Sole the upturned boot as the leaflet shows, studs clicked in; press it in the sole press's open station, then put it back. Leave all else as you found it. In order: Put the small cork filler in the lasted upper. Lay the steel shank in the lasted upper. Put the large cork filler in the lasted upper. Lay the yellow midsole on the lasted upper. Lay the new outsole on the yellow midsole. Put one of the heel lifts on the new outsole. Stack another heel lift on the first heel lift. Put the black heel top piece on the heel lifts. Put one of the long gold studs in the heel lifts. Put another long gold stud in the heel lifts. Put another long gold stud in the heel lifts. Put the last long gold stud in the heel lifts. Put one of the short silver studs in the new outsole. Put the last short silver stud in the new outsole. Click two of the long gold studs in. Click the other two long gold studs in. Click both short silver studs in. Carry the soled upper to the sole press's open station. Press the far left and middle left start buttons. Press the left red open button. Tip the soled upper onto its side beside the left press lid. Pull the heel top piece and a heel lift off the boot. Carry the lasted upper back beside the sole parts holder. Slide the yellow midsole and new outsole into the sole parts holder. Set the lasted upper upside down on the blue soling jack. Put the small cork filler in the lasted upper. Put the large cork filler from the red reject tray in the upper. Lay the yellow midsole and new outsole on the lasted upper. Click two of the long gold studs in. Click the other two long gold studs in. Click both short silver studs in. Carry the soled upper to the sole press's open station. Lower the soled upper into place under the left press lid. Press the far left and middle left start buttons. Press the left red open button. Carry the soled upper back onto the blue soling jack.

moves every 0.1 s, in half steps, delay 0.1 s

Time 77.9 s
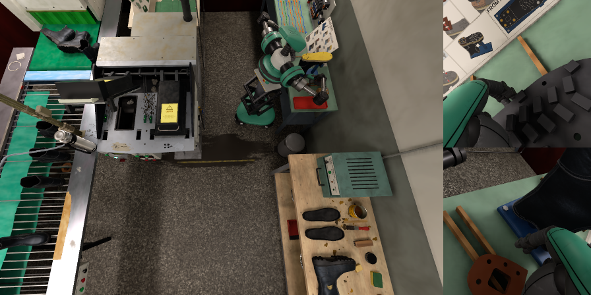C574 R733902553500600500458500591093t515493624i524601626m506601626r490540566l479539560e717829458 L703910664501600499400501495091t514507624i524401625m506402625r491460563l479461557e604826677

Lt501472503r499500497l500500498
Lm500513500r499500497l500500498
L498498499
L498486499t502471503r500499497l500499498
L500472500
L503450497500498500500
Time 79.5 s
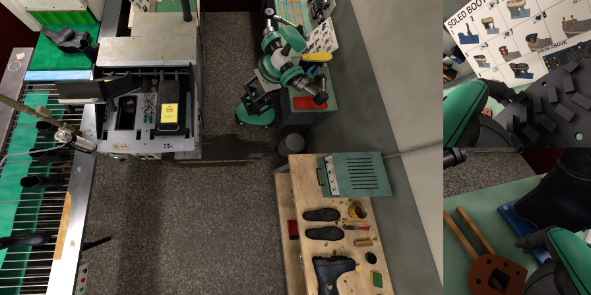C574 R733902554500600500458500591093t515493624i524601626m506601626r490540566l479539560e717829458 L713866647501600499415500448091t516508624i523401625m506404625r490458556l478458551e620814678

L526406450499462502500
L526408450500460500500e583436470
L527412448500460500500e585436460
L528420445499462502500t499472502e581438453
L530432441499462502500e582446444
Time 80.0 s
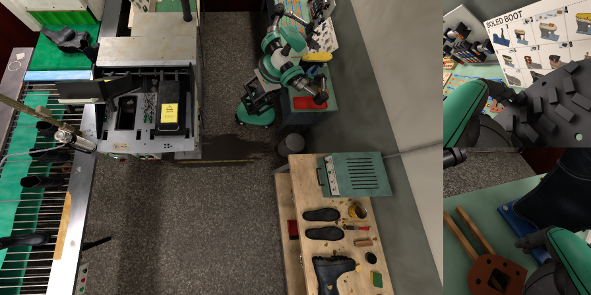C574 R733902554500600500458500591093t515493624i524601626m506601626r490540566l479539560e717829458 L719845636501600499436500423091t516508624i523401625m506403626r489457556l478458551e637802672

L532446435499462502500e580446435
L536460430500462500500e572438421
L538474425500462500500e570442411
L541486419500462500500e574462407
L543500414500462500500e580484403
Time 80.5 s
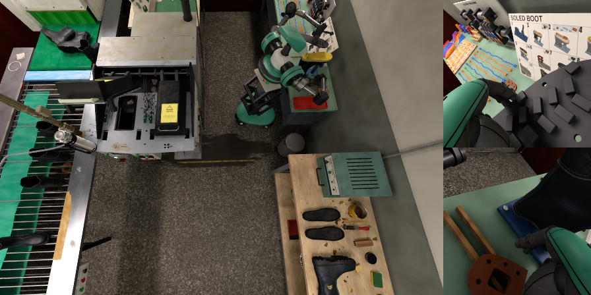C574 R733902553500600500458500591093t515493624i524601626m506601626r490540566l479539560e717829458 L728833620500600499465499406091t514508624i523402625m506403626r489457556l478458551e657787654

L546514411500462500500e579502398
L547520409500462500500e573514393
L543522414499464502500e564522394
L532526435500474500500
L520532461500484500500
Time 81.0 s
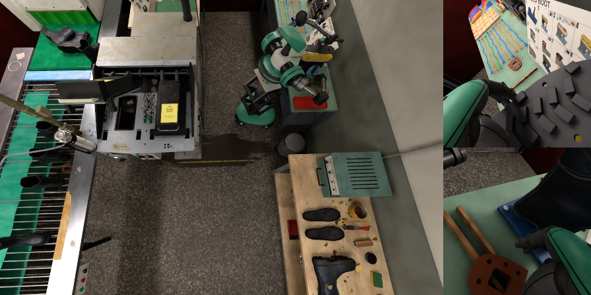C574 R733902553500600500458500591093t515493624i524601626m506601626r490540566l479539560e717829458 L740835598499600500499500400091t514508624i523402625m506403626r489457556l478458551e676788627

L507524483
Lt502472503i500517502
L499498502499500497500
hold
hold
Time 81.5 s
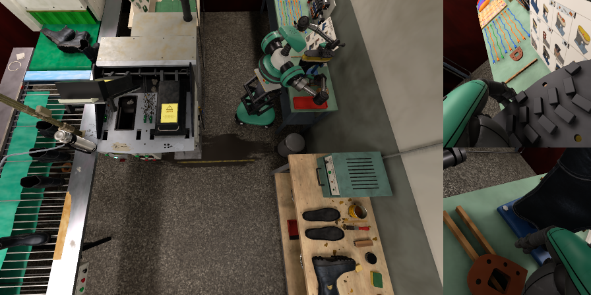C574 R733902554500600500458500591093t515493624i524601626m506601626r490540566l479539560e717829458 L743840592499600500507500400091t514508624i524402625m506403626r489457556l478458551e680791621

L497496501499498497500
L497498503500496496500e493488502
L497506503e493484495
L497516501501498498500e495490496
L498522499
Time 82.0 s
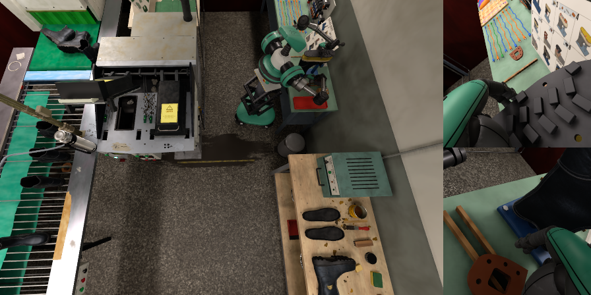C574 R733902553500600500458500591093t515493624i524601626m506601626r490540566l479539560e717829458 L742841593502600499508499400091t514508624i524402625m506403626r489457556l478458551e679789621

L500524500
L500526500
L498526499t502479503i499513502m500509500
L498516499t501493502i500504501m500503500
Lt500501500i500499500m500499500
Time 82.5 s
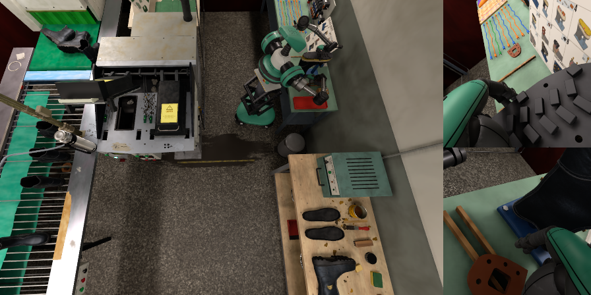C574 R733902553500600500458500591093t515493624i524601626m506601626r490540566l479539560e717829458 L742847593502600499509499400091t514508624i524402625m506403626r489457556l478458551e680791622

L500498500t500501500i500499500
Lt500501500i500498500m500498500
Lt500501500i500498500m500497500
Lt500503499i500494499m500493500r500501501l500501501
Lt501502499m500493500r500500503l500500503
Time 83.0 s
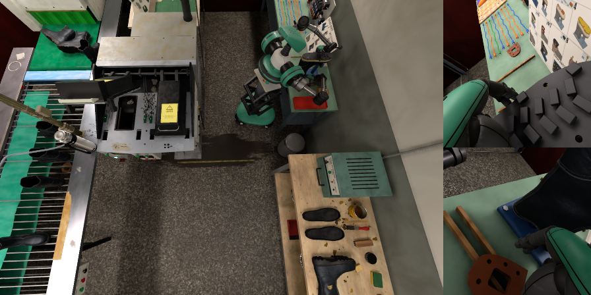C574 R733902553500600500458500591093t515493624i524601626m506601626r490540566l479539560e717829458 L742848593502600499509499400096t514512623i524398625m506400626r489457556l478458551e680792622

Lt501501500r500501504l500501504
Lr501503505l501502506
Li500501500r500502506
Lt500499500r500501505l501501502
Ll500500502
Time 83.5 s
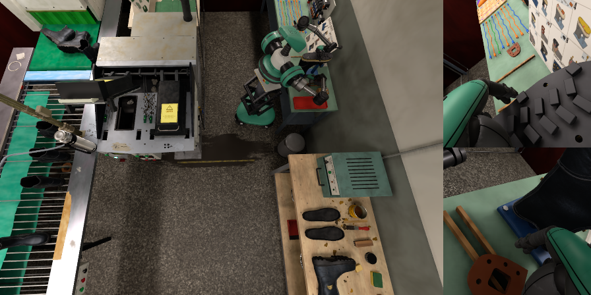C574 R733902553500600500458500591093t515493624i524601626m506601626r490540566l479539560e717829458 L742848593502600499509499400096t515513623i524394624m506394626r490460563l478460558e680792622

Lr500500502
hold
Ll501500501
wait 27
L499472502
L499444508500502500500t500495502i500505502m500502500e485474500
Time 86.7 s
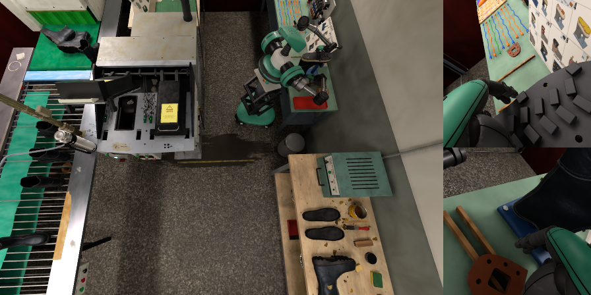C574 R733902553500600500458500591093t515493624i524601626m506601626r490540566l479539560e717829458 L742848593502600499509499400096t515512623i524394624m506394626r490460566l479460559e680792622

L497438535500510500500m500505500e465452516
L494456569500520500500i500504501e456454545
L493476598500528500500t500497501m500499500e450470577
L492492613501532498500t500489502i499505501m500503500r500499498l500500499e446486593
L492502617503534499500t500497501i500501500m500502500r500500499l500501500
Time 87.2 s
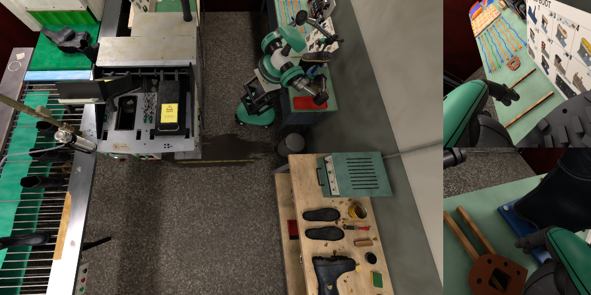C574 R733902553500600500458500591093t515493624i524601626m506601626r490540566l479539560e717829458 L741837605502600499497499400093t515507625i524400626m506398626r490460566l479460559e672783630

L491510615502536501500t500490502i500505501m500508500r500500498l500500498
L492520613502536501500t500507498i500497499m500499500r500500501l500500501
L491530610500534500500m500498500
L491540608502534501500
L490548606502534501500
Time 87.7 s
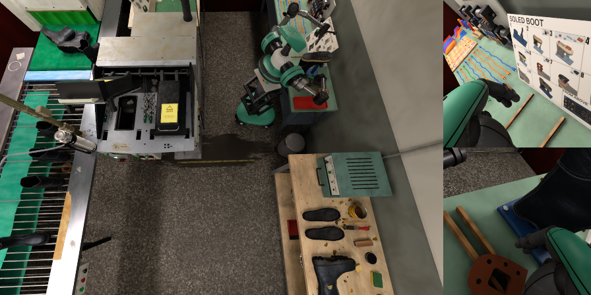C574 R733902553500600500458500591093t515493624i524601626m506601626r490540566l479539560e717829458 L739841634501600499466499406089t515504625i524401626m506400626r490460566l478461559e656786654

L491554604503534499500t500501500
L491558600501534498500
L491560598500534500500e441544545
L491562598502534501500e444544538
L491562598503534499500e449542531
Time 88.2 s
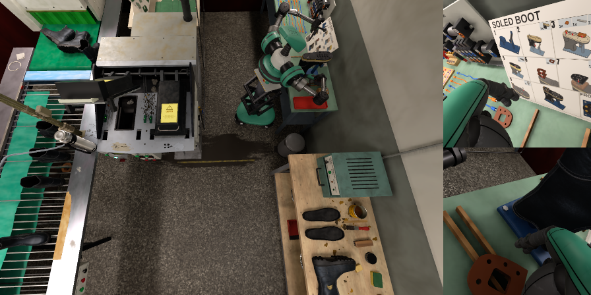C574 R733902553500600500458500591093t515493624i524601626m506601626r490540566l479539560e717829458 L736855660501600499438499421093t515508624i523399625m506399626r490460566l478461560e641798669

L491564598501532498500
L491562598500532500500
L489564597502534501500
L492562596502534501500
L492562596500534500500
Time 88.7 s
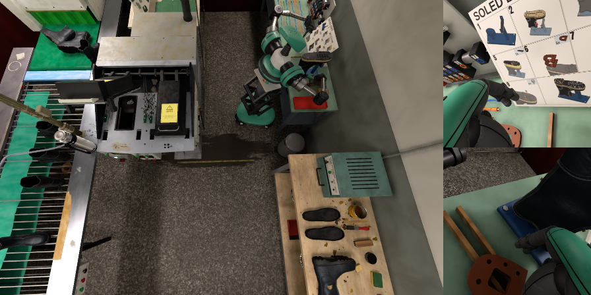C574 R733902553500600500458500591093t515493624i524601626m506601626r490540566l479539560e717829458 L734872684500600499418500443093t515507624i523399625m506399626r490460566l478461560e630809676

L492562596500534500500e505532504
L490564595501534498500e516532502
L493562594501534498500e529542498
L492564591500534500500
L494564581500530500500
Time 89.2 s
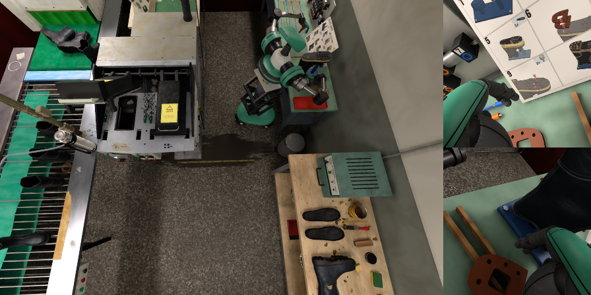C574 R733902553500600500458500591093t515493624i524601626m506601626r490540566l479539560e717829458 L732888709500600499405500470093t515507624i523399625m506399626r490460566l478461560e632819677

L494568564501524498500
L495562539501516498500
L497554518
L498532506
hold
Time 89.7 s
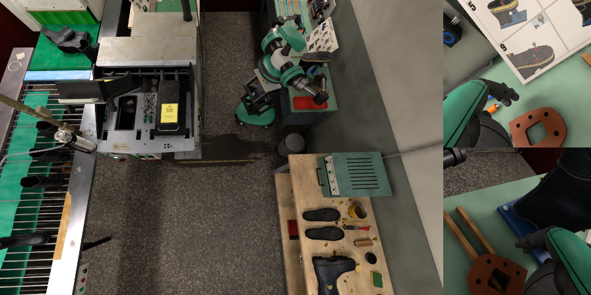C574 R733902554500600500458500591093t515493624i524601626m506601626r490540566l479539560e717829458 L731903724500600499401500488093t515507624i523399625m506399626r490460566l478461560e645834672

hold
hold
L499514502501500498500
L499528502502502494500
L500536500
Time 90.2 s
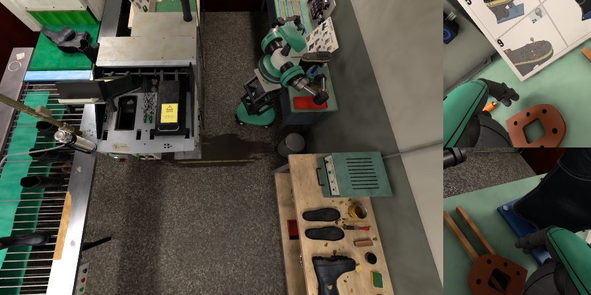C574 R733902553500600500458500591093t515493624i524601626m506601626r490540566l479539560e717829458 L731906724501600500401501488093t515507624i523399625m506399626r490460566l478461560e645835672

L500530500
L501518498
hold
hold
Lt500497500i500503500m500503500
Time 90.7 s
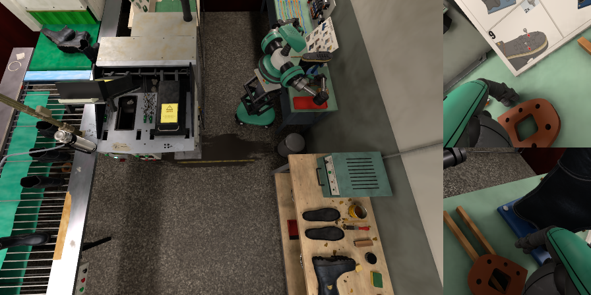C574 R733902553500600500458500591093t515493624i524601626m506601626r490540566l479539560e717829458 L731911724503600501401503489094t515508624i523399625m506399625r490460566l478461560e646839671

Lt500491500i500509500m500508500
Lt500487500i500512500m500512500
Lt500486501i500511500m500512500
Lt501485501i500512500m500512500
Lt501497500i500507500m500504500
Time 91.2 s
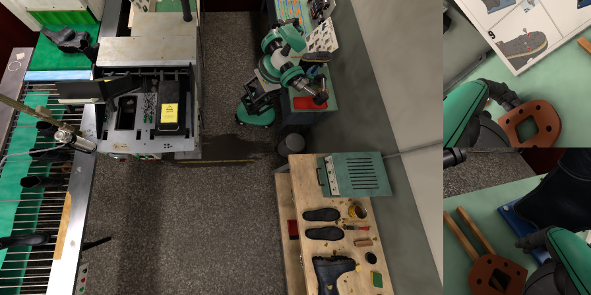C574 R733902553500600500458500591093t515493624i524601626m506601626r490540566l479539560e717829458 L731911724503600501401503489075t514501624i523412625m506410625r490460566l478461560e646839671

Lt501493501i500501500m500501500r500500499l501500499
Lt501488501i500501500m500502500r500500497l501500498
Lt501484501i500503500m500503500l501500497
Lm500504500r500500497
Lt501484501i499505500m500506500r500500497l501500497
Lr500500497
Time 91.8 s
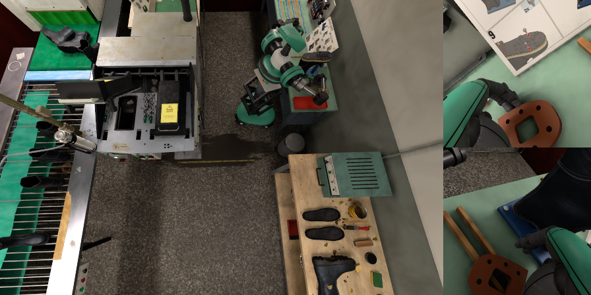C574 R733902553500600500458500591093t515493624i524601626m506601626r490540566l479539560e717829458 L731911724502600501401502489074t514501624i524413625m506411625r490460563l479460557e646839671

hold
Lr500500497l500500498
L500498500
L500488500
L502476501i500506500r500499498l500499498
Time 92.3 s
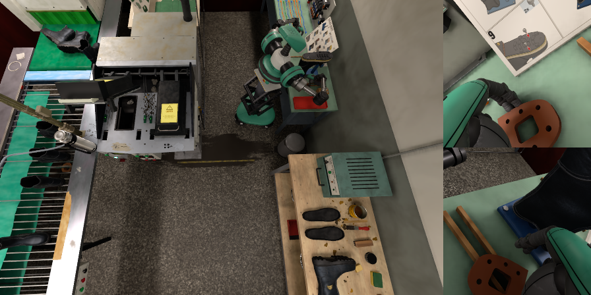C574 R733902553500600500458500591093t515493624i524601626m506601626r490540566l479539560e717829458 L731911724502600501401502489073t515500624i523412625m506410625r490460559l479460554e646839671

L500470500
L500478500
Lr500499499l500499499
L500498500
hold
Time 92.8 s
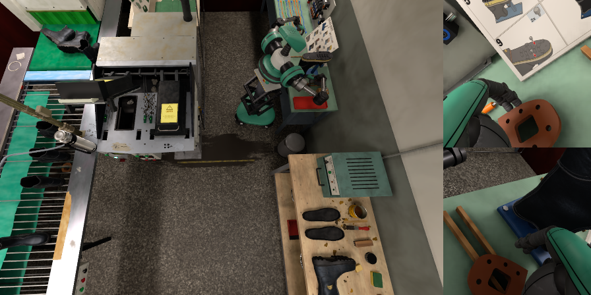C574 R733902553500600500458500591093t515493624i524601626m506601626r490540566l479539560e717829458 L731906724503600501401503489073t515499624i524412625m506410626r490459557l478459552e644836672

Lm500507499r499499499
L500496496
L498480478500508500500e478476511
L494462455500518500500
L492446434500526500500
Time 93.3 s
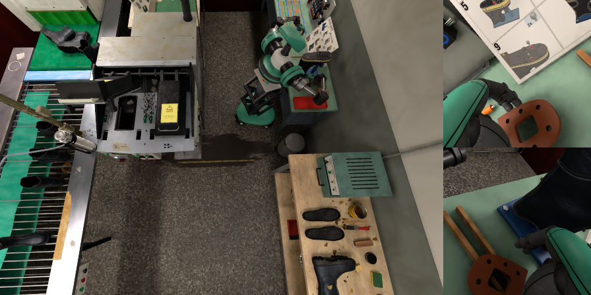C574 R733902554500600500458500591093t515493624i524601626m506601626r490540566l479539560e717829458 L731903720503600501400503494073t515499624i524412625m506410625r490458556l478458551e640832674

L489438420500530500500
L489432414500532500500
L489430414500532500500
L490430412499532502500
L490430412497532501500
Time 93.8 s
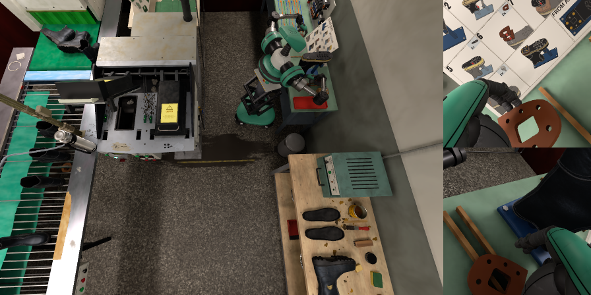C574 R733902553500600500458500591093t515493624i524601626m506601626r490540566l479539560e717829458 L728888700503600501402503519073t515499624i524412625m506410625r490458556l478458551e629826677

L490430412497534501500e478478502
L489430414499534502500e485476500
L490432412499532502500e489478500
L490432412497532501500
L490432412497534501500
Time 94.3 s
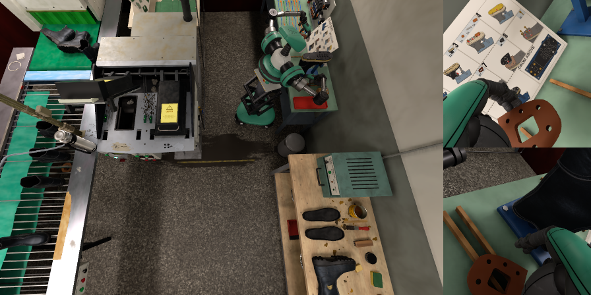C574 R733902553500600500458500591093t515493624i524601626m506601626r490540566l479539560e717829458 L725871678502600500411502545073t515499624i524412625m506410625r490458556l478458551e623820678

L492430413500534500500
L491430410500532500500
L491432410497532501500
L490432412497532501500e523474496
L490434412499534502500
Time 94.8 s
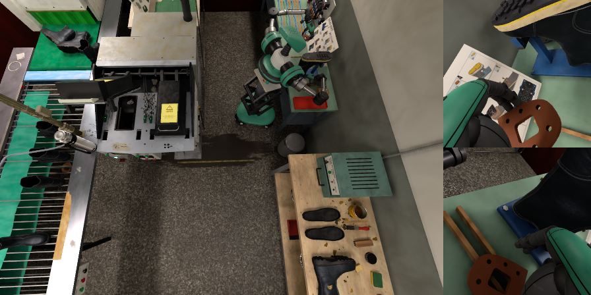C574 R733902553500600500458500591093t515493624i524601626m506601626r490540566l479539560e717829457 L723854655502600499428502569073t515499624i524412625m506410625r490458556l478458551e624816678

L489436409500534500500
L488442405499534502500
L490448401497532501500
L489456399498532499500e540476486
L488466396498534499500e543474483
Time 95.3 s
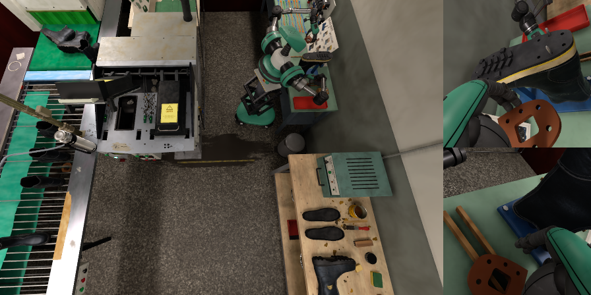C574 R733902553500600500458500591093t515493624i524601626m506601626r490540566l479539560e717829458 L720839631501600499451502587073t515499624i524412625m506410625r490458556l478458551e632810675

L486476393500534500500e547474480
L487486392499532502500
L485494391497532501500
L487498392498532499500
L487502398498530499500e555490470
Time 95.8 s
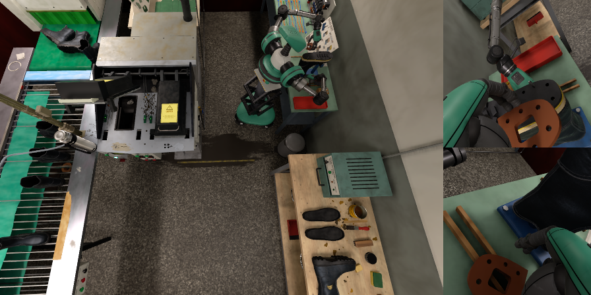C574 R733902553500600500458500591093t515493624i524601626m506601626r490540566l479539560e717829458 L716835604500600498479502598073t515499624i524412625m506410625r490458556l478458551e644805670

L490514423498522499500e539492477
L492526454498514499500
L497520481
L498508495
L500500500500500500500
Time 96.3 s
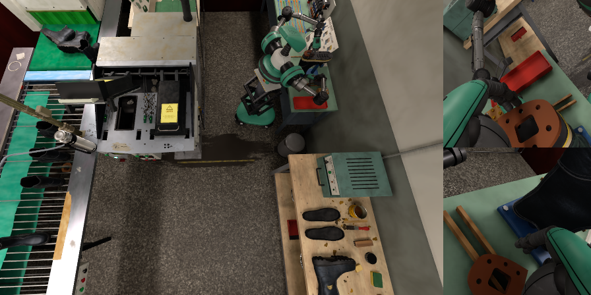C574 R733902553500600500458500591093t515493624i524601626m506601626r490540566l479539560e717829458 L715839589500600498494502600073t515499624i524412625m506410625r490458556l478458551e653804666

hold
L500500500
L503506499
L503514499
L503520499
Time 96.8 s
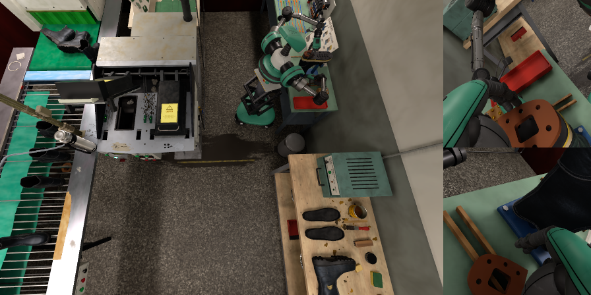C574 R733902553500600500458500591093t515493624i524601626m506601626r490540566l479539560e717829458 L715840589500600498494502600073t515499624i524412625m506410625r490458556l478458551e653804666

L500520500
L500522500
L500520500t500490500i500505500m500505499r500499500
L500514500t500497500i500502500m500502500
Lt500501500i500499500m500499500r500501500
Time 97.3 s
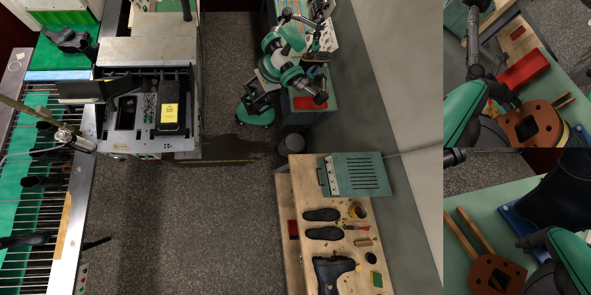C574 R733902553500600500458500591093t515493624i524601626m506601626r490540566l479539560e717829458 L715845589500600498494502600074t515500624i524412625m506410625r490458556l478458551e653807666

Lt500501500i500498500r500501500
Lt500501500i500498500m500498500
Lt500502500i500497500m500497500
Lt500505500i500493500m500493500r500500501l500501501
Li500491500m500493500r500502503l500501504
Lt500501500i500494500r500501506l500501503
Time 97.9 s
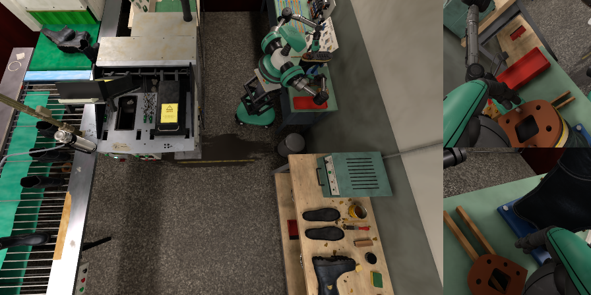C574 R733902553500600500458500591093t515493624i524601626m506601626r490540566l479539560e717829458 L715846589500600498494502600085t515505624i524406625m506404625r490459557l478459552e653807666

Lr500501504l501501506
Lr500500503l501501504
Lr500500502l501501504
Lr500500502
Lr500500502
Lr500500502
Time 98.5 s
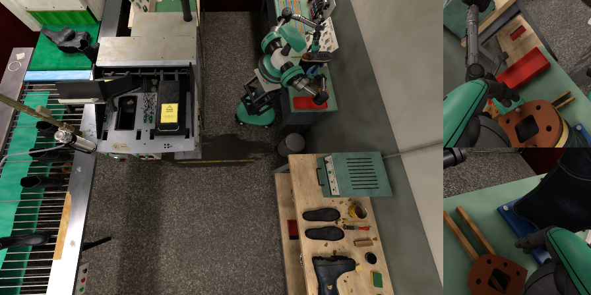C574 R733902553500600500458500591093t515493624i524601626m506601626r490540566l479539560e717829458 L715846589500600498494502600089t515505624i524401625m506401625r490460564l479461559e653807666

L500494500r500500502
L500470500
L500444500e499472491
L498432499
L498438499
L498462499
